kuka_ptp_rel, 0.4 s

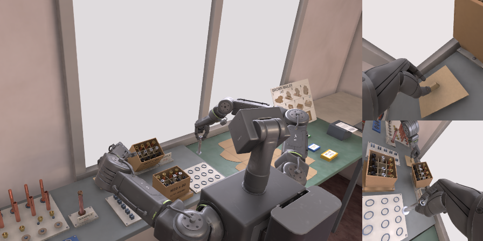R joints 118 60 -115 94 114 -52 -18, 560 -261 206, 1 0 -100, 70 71 0, 2, tips 13 28 105, 14 49 106, 6 37 53, -8 34 48, -18 34 43. L joints 97 16 -123 59 70 -41 70, 724 124 64, 10 0 -100, -99 -10 -10, 9, tips 13 -24 105, 13 -54 106, 6 -36 63, -8 -34 56, -18 -33 50. Torso joints 655. Base. Camera -349 621 952, 68 -57 -46, -61 -79 8

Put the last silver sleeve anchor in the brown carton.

R: PTP_REL {A1 3.00, A2 -8.93, A3 -2.71, A4 9.70, A5 -9.16, A6 6.51, A7 21.39}
R: GRIP(0.0)
R: SET_ring({ring_x -0.5, ring_y 1.0, ring_z -0.9})
R: SET_little({little_x -0.3, little_y 1.0, little_z -1.0})
